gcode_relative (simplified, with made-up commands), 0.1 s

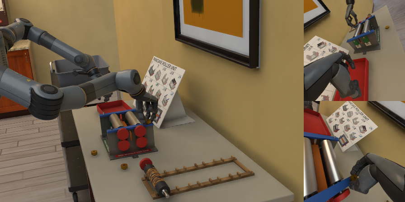R 656 -60 129, -1 0 -100, 75 67 -1, 20, tips 13 26 123, 25 59 124, 6 66 125, -14 42 56. L 500 341 106, 0 -1 -100, -70 72 0, 20, tips 17 -21 108, 26 -71 109, 6 -44 75, -13 -40 67. Base. Camera 456 -1486 666, 15 94 -31, 98 -18 -8

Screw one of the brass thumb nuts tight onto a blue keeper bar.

T1 G91 G1 X0.2 Y-0.5 Z-0.7 A-0.1 B0.3 C7.8 S29.5
T1 M100 (thumb) 1.1 -3.3 0.8
T1 M100 (index) 1.2 9.6 1.9
T1 M100 (middle) 0.0 5.0 0.7
T1 M100 (ring) -0.1 -0.8 3.8
T2 G91 G1 X-1.1 Y0.6 Z-0.2 A0.0 B0.0 C0.0 S19.5
